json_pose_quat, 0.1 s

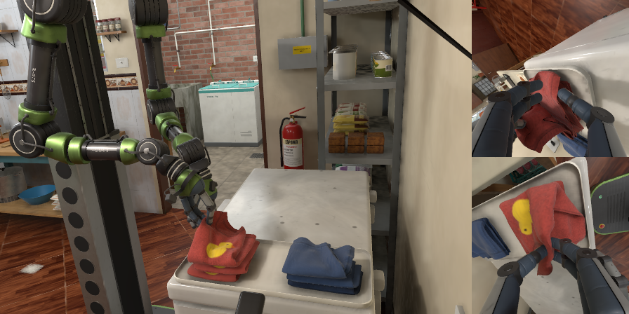R 401 -186 129, 28 9 -96, -94 22 -25, 0, tips 0 -10 146, 12 5 148, -12 6 147. L 350 -109 69, 13 -71 -70, 46 66 -59, 23, tips 0 21 145, 12 -20 146, -12 -20 147. Base. Camera 808 -1018 598, -32 90 -30, 95 31 -9
{"right": {"position": [0.401, -0.186, 0.129], "rotation": [0.137, -0.623, 0.768, -0.054], "gripper": 0.000, "thumb": [0.000, -0.010, 0.146], "index": [0.012, 0.005, 0.148], "middle": [-0.012, 0.006, 0.147]}, "left": {"position": [0.350, -0.109, 0.069], "rotation": [0.151, 0.196, 0.899, -0.360], "gripper": 0.023, "thumb": [0.000, 0.021, 0.145], "index": [0.012, -0.020, 0.146], "middle": [-0.012, -0.020, 0.147]}, "base": [0.000, 0.000, 0.000]}

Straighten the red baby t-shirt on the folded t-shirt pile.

{"right": {"position": [0.400, -0.185, 0.129], "thumb": [0.000, 0.003, 0.141], "index": [0.012, -0.005, 0.143], "middle": [-0.012, -0.002, 0.143]}, "left": {"position": [0.349, -0.110, 0.065]}}
